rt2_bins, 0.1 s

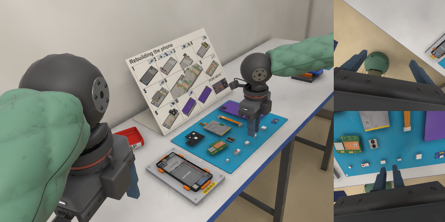R 606 -646 50, 0 1 -100, -32 -95 -1, 17. L 729 -109 243, 0 0 -100, 0 -100 0, 110. Camera 516 69 569, 41 -75 -51, -91 -40 -13

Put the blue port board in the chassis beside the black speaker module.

0 121 111 128 127 127 129 215 128 129 128 128 128 128 0
